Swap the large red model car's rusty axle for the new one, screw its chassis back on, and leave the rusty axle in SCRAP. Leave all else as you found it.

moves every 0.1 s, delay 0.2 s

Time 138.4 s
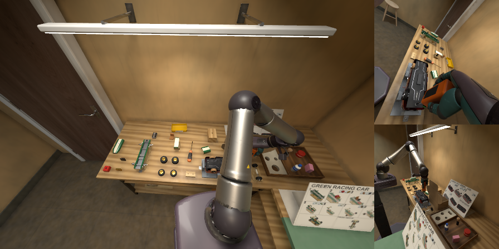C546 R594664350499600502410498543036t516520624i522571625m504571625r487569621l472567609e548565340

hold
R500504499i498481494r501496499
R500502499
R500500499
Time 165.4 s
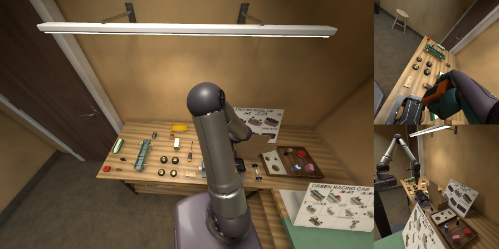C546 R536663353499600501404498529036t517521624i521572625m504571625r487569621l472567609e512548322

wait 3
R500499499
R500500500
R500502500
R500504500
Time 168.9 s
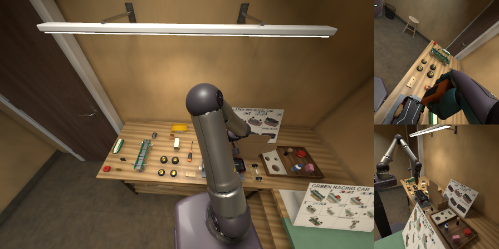C546 R536663353498600501401498516036t517521624i521572625m504571625r487569621l472567609e511549324

hold
R500496499500499500500
hold
R501498499
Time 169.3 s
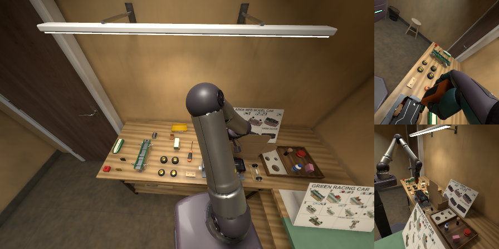C546 R536661353498600501401498512036t517521624i521572625m504571625r487569621l472567609e511548322

hold
hold
R501497499
R501494500
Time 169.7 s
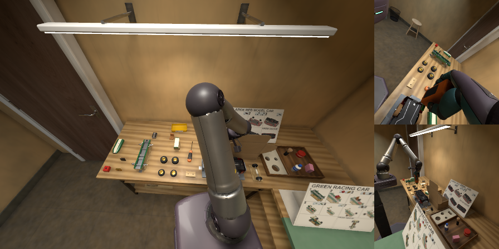C546 R536660353499600501401498512036t517521624i521572625m504571625r487569621l472567609e511548322

R502486507
R505480518501501500500
R509480535501502500500
R513485549500504501500
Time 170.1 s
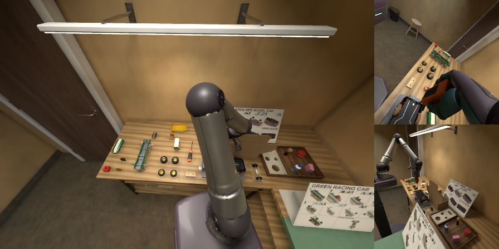C546 R537658355498600501401498512036t517521624i521572625m504571625r487569621l472567609e511548321

R515493559500504501500
R517500563500504500500
R517507564501504500500
R517511563501504500500
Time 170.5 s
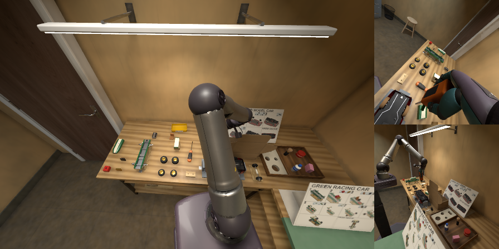C546 R540653368498600501401498515036t517521624i521572625m504571625r487569621l472567609e513550326

R516514563501504500500
R516516563501504500500
R516516562501504500500
R516516562501504500500
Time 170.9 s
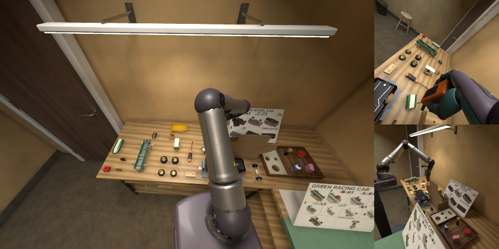C546 R546658393498600501402498520036t517521624i521572625m504571625r487569621l472567609e518562337

R516515561501504500500
R515515559501504500500
R512512549
R509509536502503500500
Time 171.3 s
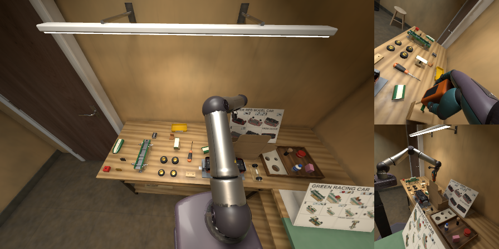C546 R552663414498600500403498524036t517521624i521572625m504571625r487569621l472567609e527576348

R505504520
R502501509
hold
hold
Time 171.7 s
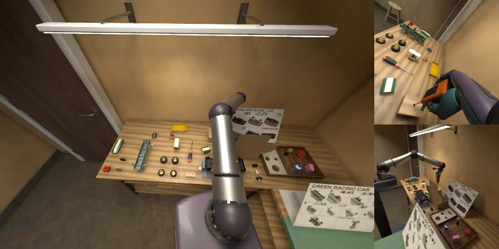C546 R555667425498600501404498527036t517521624i521572625m504571625r487569621l472567609e535588352

hold
hold
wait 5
R501505497
R501511496
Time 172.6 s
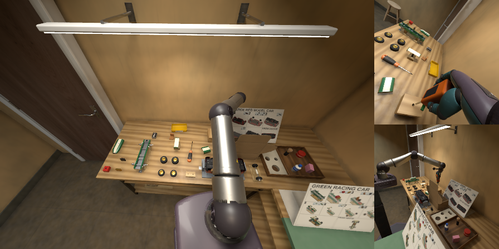C546 R555667426498600502404498527036t517521624i521572625m504571625r487569621l472567609e536588353

R501516496
R501517497
R500525498
R500534499
